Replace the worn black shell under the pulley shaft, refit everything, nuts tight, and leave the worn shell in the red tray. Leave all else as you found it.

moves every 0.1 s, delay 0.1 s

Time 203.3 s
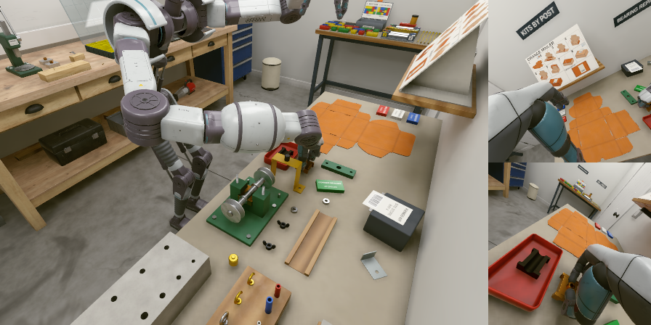C538 R558659448500600500560500580004t524538632i527570634m508554591e437587405 L572547539500600499409501541119t522514652i530370654m506370654e556561643

Rt501511497i501491497m500500496
Rm500500496
Rm500500496
Rt502511496i502491496m500500496
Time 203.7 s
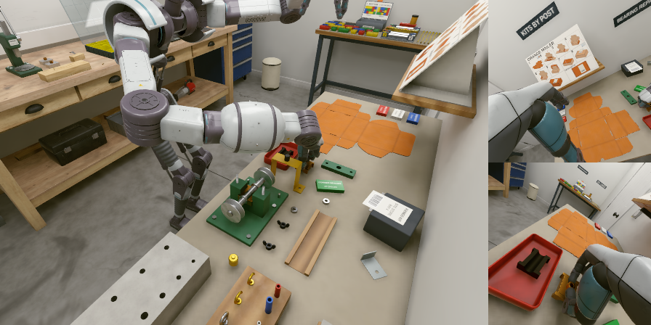C538 R558659448501600500560500580002t524539633i527570634m509554587e437587405 L572547539500600499409501541119t522514652i530370654m506370654e556561643

Rm500500496
R500497500
R500489500m500500496
R499478499
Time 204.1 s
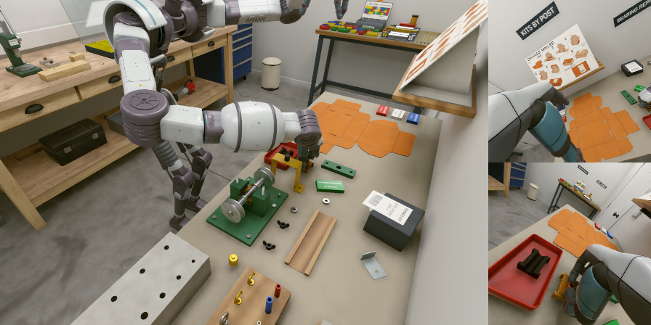C538 R558659448500600500560500580002t524540633i528570635m509554582e437587405 L572547539500600499409501541119t522514652i530370654m506370654e556561643

R498468498
R493458494t501509496m500502499
R489451490e488478493
R483449484499499500500e482475491
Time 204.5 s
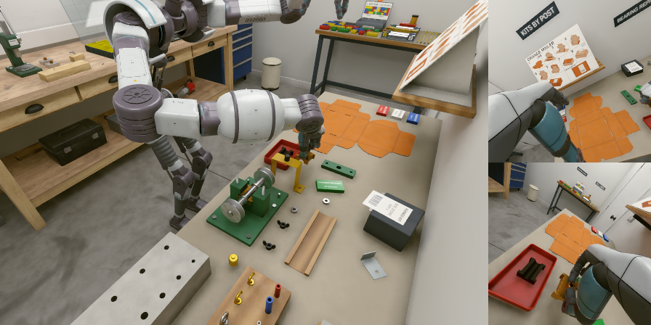C538 R556644446501600500560500580002t524540633i528570635m509555579e435582403 L573547539500600499409501541119t522514652i530370654m506370654e556561643

R479451480e478478491
R474461476500499500500e473484491
R471470472500499499500e470488492
R465484467500498499500e463492492
